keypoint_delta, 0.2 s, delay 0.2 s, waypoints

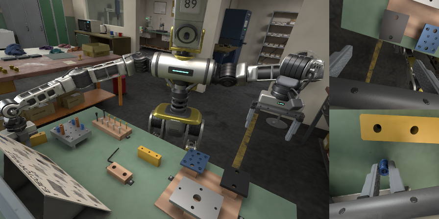R -553 562 569, 0 100 -1, 52 0 85, 16. L 364 298 465, 0 100 0, -88 0 48, 110. Base. Camera 590, 4 47 88, 100 -9 0

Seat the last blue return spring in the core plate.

R500486500508499514492499486 L500500501502501499502500499 B500500500
